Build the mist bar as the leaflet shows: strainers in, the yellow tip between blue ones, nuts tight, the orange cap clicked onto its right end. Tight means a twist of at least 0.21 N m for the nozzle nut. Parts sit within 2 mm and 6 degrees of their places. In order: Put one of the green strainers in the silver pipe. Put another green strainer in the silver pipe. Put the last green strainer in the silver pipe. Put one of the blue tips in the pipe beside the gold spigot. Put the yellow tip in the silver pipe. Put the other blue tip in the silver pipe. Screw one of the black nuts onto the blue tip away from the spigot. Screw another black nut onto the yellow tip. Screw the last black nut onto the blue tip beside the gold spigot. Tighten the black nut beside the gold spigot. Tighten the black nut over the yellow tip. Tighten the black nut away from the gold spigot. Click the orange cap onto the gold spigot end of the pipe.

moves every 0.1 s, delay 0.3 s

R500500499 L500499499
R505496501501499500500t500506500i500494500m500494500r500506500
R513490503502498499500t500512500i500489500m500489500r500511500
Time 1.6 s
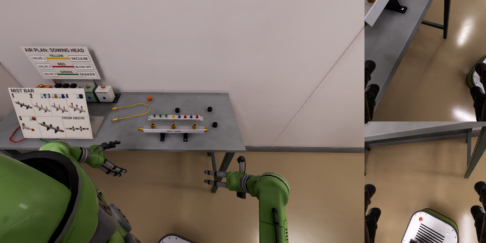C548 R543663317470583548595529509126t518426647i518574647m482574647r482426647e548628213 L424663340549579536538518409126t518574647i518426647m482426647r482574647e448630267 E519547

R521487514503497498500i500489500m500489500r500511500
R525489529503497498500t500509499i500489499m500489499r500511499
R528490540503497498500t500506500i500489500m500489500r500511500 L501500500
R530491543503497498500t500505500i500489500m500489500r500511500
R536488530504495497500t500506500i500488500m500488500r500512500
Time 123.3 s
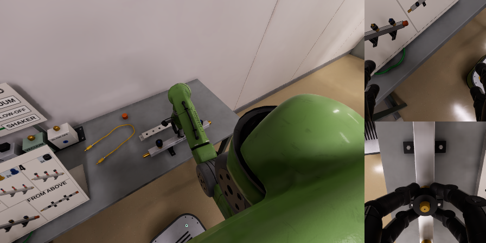C552 R498660358501600500457500590012t519486647i518514647m482513646r482486647e525615288 L366660230497579561597518481126t518574647i518426647m482426647r482574647e441628208 E463552

R501499500500559501500m500498500e500499500
R502499500500559500500i500499500e500500500
R501499499501559500500e500500500
R501500499501546500500t500501500m500499500
R500500499500524500500t500502500m500501500
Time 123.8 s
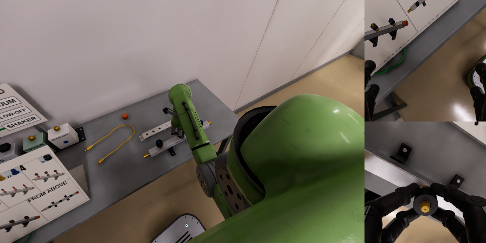C552 R498661358500600500556500583012t519486647i518514647m482513646r482487647e525616288 L366661229498579561597518481126t518574647i518426647m482426647r482574647e441628208 E463552

R501499499500507500500
Rt499502499
R501500500t499502499
Rt499497499i500505500m500505500r500495500
Rt500496499i500506499m500506500r500494500
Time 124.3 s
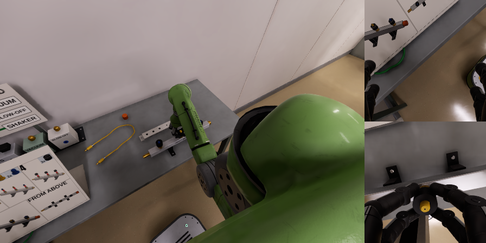C552 R498660358500600500594500534012t519486647i518514647m482513647r482487647e525615288 L366661230497579561597518481126t518574647i518426647m482426647r482574647e441628209 E463552

Rt500495499m500507500r500494500
Rt500497500i500502500m500503500r500497500
R501499499500488500500t500499501r500499500
R501499499500466500500m500499500
R501499499500448500500r500501500e499512503 Le500499500
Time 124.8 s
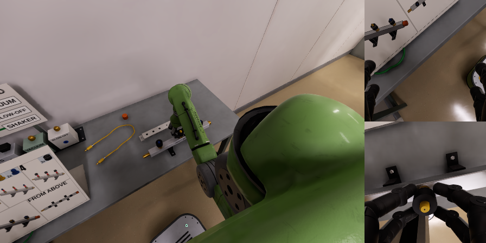C552 R498661358500600500594500534021t518482646i518519646m482519647r482481647e525615288 L366661230497579561597518481126t518574647i518426647m482426647r482574647e441627209 E463552

R501500499500442500500
R501500500500441500500e499504502
R501499500499441500500
R501499499499441500500e500499501
R501500499500442500500e500500500
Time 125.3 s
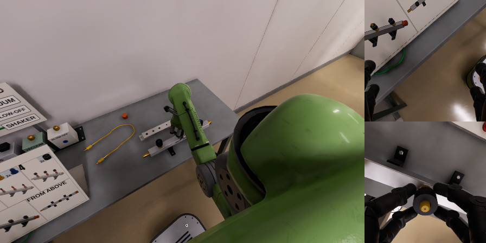C552 R498660358500600501548499588021t518481647i518519647m482519647r482482647e525618289 L366660230497579561597518481126t518574647i518426647m482426647r482574647e441626209 E463552

R501499499500441500500e500499499
R501500499500441500500e500500500
R501499500500441500500e500500500
R501500500500441500500e500500500
R501499500500442500500e500499500
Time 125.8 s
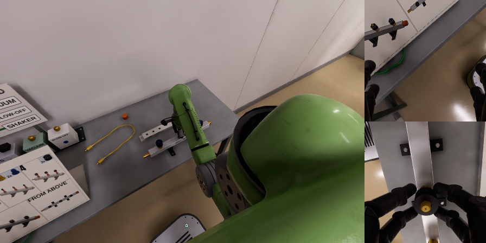C552 R498660358500600500448500585021t518481647i518519647m482519646r482482647e525619289 L366661230497579561597518481126t518574647i518426647m482426647r482574647e441627209 E463552

R501500499500442500500
R501499499500441500500e500501500
R501500499500441500500e500498500 Le499504500
R501499499500441500500
R501500499500441500500e500501500
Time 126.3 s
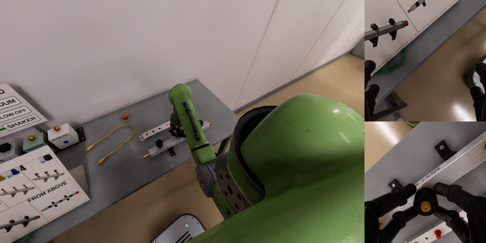C552 R498661358500600500400500498021t518481647i518519647m482519646r482482647e525620289 L366661230497579561597518481126t518574647i518426647m482426647r482574647e441627209 E463552

R500498500500441500500e500498500
R501500499500441500500e500498500
R501500499500441500500e500500500
R501500499500441500500e500500500
R501499499500441500500e500500500
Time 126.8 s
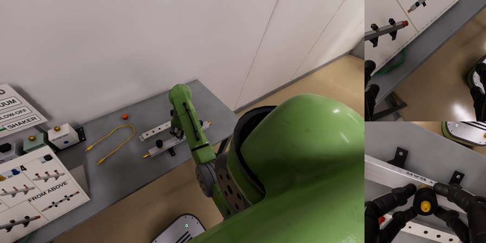C552 R498661358500600500451500413021t518481647i518519647m482519646r482482647e525620289 L366662230497579561596518481126t518574647i518426647m482426647r482574647e441628209 E463552

R501499499500442500500e500502500
R501499499500441500500
R501500499500441500500
R501500500501454500500
R501500500500476500500
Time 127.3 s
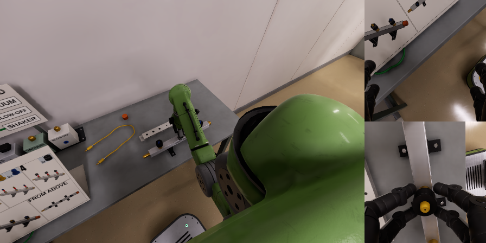C552 R498661358500600500551499414021t518481647i518519647m482519646r482482647e525620289 L366661230497579561597518481126t518574647i518426647m482426647r482574647e441628209 E463552

R501499499500493500500
hold
hold
Rt500506500i500495500m500495500r500505500
hold
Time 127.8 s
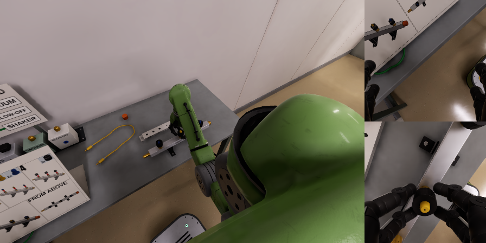C552 R498661358501600500587500451021t518481647i518519647m482519646r482482647e524622290 L366661230497579561597518481126t518574647i518426647m482426647r482574647e441628208 E463552

Rm500495500
Rt500505497i500493497m500493497r500507497
R501500499500512500500t501501499i500499500m500499500r500501500
R501500499500534500500i500499500r500501500
R501499499500552500500
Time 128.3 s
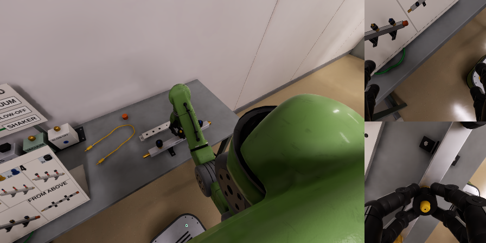C552 R498661358500600500587500451013t518486647i518515647m482514647r482486647e524622290 L366661230497579561597518481126t518574647i518426647m482426647r482574647e441628209 E463552

R502499499500558500500t500504499i500495498m500494498r500505498
R502499500501559500500t500508497i500490496m500489496r500510496
R501500500501559500500m500491496
R501499500500559500500t500505498i500494498m500494498r500507497e501496499
R502499499500559501500t499502500i500497499m500497499r500504499e500500500
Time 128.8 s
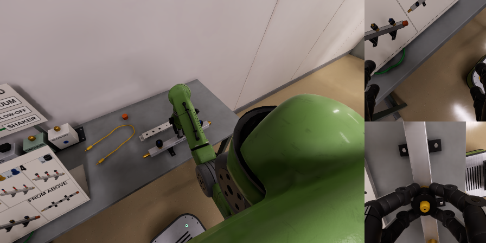C552 R498661358500600500533499406009t519487646i518512646m482512646r482487646e525619289 L366661230497579561597518481126t518574647i518426647m482426647r482574647e441628209 E463552

R502499500500558500500t499501500i500498500m500498500r500503499e500502500
R502499499500558500500t499500500i500499500m500499500r500502500e500500500
R501499499500559500500i500499500r500501500e500500500
R501499499500559500500i500499500m500499500e500500500
R502500499500559500500i500500499e500500501
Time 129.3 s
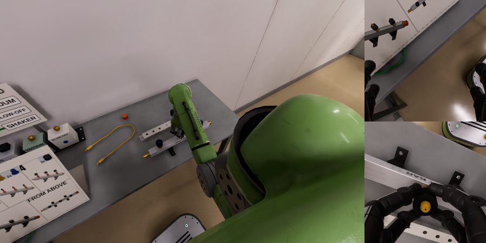C552 R498660358500600500435500424007t519488646i518512646m482512646r482489646e525616288 L366661229497579561597518481126t518574647i518426647m482426647r482574647e441628208 E463552

R502500499500559500500t500501500i500501500r500501500e500500500
R501499499500559500500t500499500m500500499e500500500
R501499499500559500500t500499500r500500499e500500501
R501499499500559500500e500500501
R501499499500559500500m500499500r500499500e500499500
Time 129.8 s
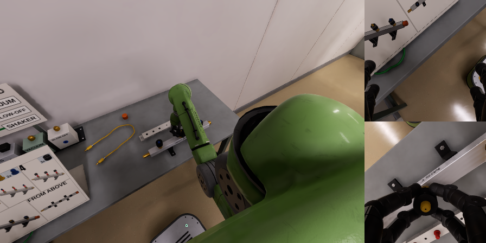C552 R498660358500600500402500517009t518488646i518513646m482513647r482488647e525616288 L366661229497579561597518481126t518574647i518426647m482426647r482574647e441628208 E463552

R501499499500559500500t500502500i500498500m500497500r500501500e500499500
R501499500501559500500t500504499i500495499m500495499r500504499e500500500
R501500500501559500500i500495498e500501500
R501499499500559500500t500503499e500500500
R501499499500559501500t500502499i500498499m500498499r500502499e500500500
